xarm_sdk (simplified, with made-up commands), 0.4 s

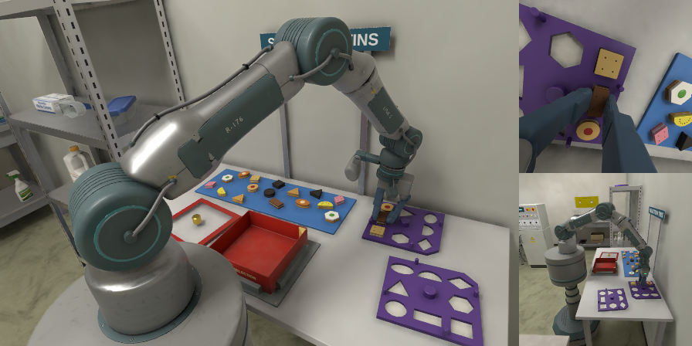R 570 -348 24, 2 14 -99, 17 98 14, 23. Base. Camera -234 -356 611, 80 37 -48, 36 -93 -11
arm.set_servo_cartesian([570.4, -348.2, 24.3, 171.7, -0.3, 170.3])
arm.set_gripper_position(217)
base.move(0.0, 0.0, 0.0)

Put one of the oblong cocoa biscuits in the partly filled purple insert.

arm.set_servo_cartesian([570.7, -348.0, 23.6, 172.2, -0.3, 170.8])
arm.set_gripper_position(358)
